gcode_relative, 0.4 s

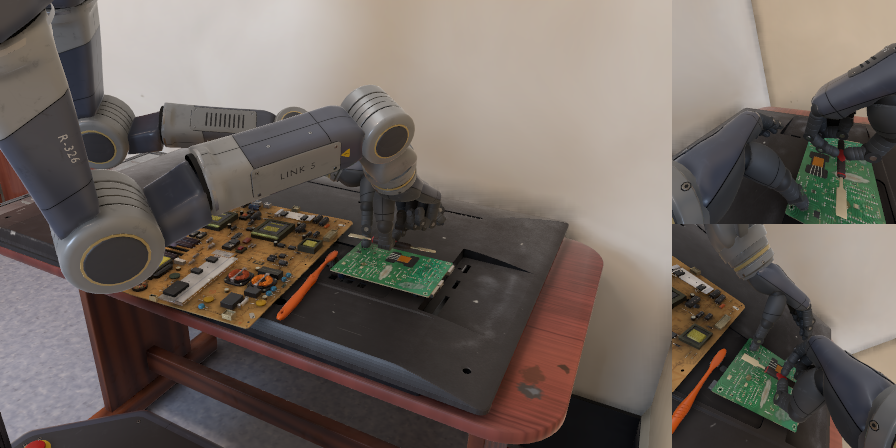R 501 36 87, 0 0 -100, 71 71 0, 0, tips 17 34 107, 19 54 109, 6 44 66, -10 42 59, -21 40 54. L 542 101 79, 18 -58 -80, -96 7 -27, 96, tips 16 16 121, 21 -106 124, 4 -106 125, -13 -107 122, -28 -104 102. Camera 224 -628 454, 25 87 -42, 96 -27 0

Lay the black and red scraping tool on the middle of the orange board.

T1 G91 G1 X-69.5 Y13.1 Z5.6 A-0.1 B-0.1 C2.4 S0.0
T2 G91 G1 X0.0 Y-0.1 Z0.0
T2 M100 (thumb) 0.9 -2.3 0.4
